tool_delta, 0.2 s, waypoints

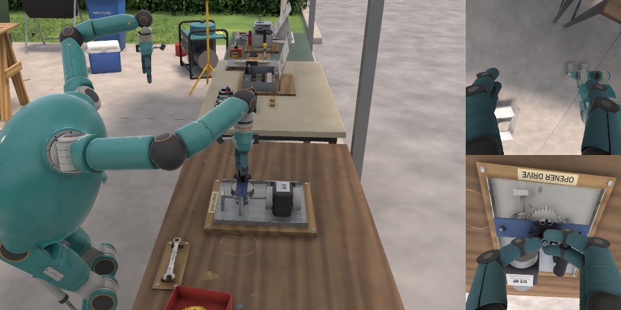R 30 701 1318, 0 100 0, -7 0 100, 1, tips 0 -10 129, 12 9 130, -12 7 130. L -364 591 2012, 0 100 0, 23 0 -97, 126, tips 0 75 145, 12 -74 147, -12 -74 147. Base. Camera 829, 0 44 90, 100 0 0

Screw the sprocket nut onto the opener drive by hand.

R500501500500500555499t500504498i500497498m500497498 L500500500 B500500500
